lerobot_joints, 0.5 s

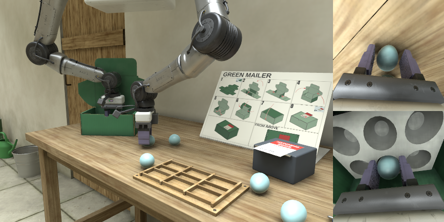R joints -13 36 -93 108 -12 -73 -92, -89 -132 53, -6 -1 -100, 13 -99 0, 42. L joints 38 17 -131 102 21 -66 -138, 104 77 29, -1 0 -100, -99 -17 0, 52. Torso joints 602. Base. Camera 938 347 291, -96 -22 -18, -22 97 0
{"right_j1.pos": -13.1, "right_j2.pos": 36.3, "right_j3.pos": -92.9, "right_j4.pos": 108.4, "right_j5.pos": -12.2, "right_j6.pos": -73.3, "right_j7.pos": -91.6, "right_grip.pos": 44, "left_j1.pos": 38.2, "left_j2.pos": 17.3, "left_j3.pos": -130.7, "left_j4.pos": 102.4, "left_j5.pos": 20.6, "left_j6.pos": -66.1, "left_j7.pos": -138.1, "left_grip.pos": 55, "t1.pos": 601.9, "forward.pos": 0.0, "left.pos": 0.0, "turn_left.pos": 0.0}

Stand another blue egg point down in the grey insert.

{"right_j1.pos": -13.1, "right_j2.pos": 36.3, "right_j3.pos": -92.9, "right_j4.pos": 108.4, "right_j5.pos": -12.2, "right_j6.pos": -73.2, "right_j7.pos": -91.6, "right_grip.pos": 60, "left_j1.pos": 38.2, "left_j2.pos": 17.3, "left_j3.pos": -130.6, "left_j4.pos": 102.5, "left_j5.pos": 20.7, "left_j6.pos": -66.2, "left_j7.pos": -138.1, "left_grip.pos": 40, "t1.pos": 601.9, "forward.pos": -0.1, "left.pos": -0.1, "turn_left.pos": 0.0}
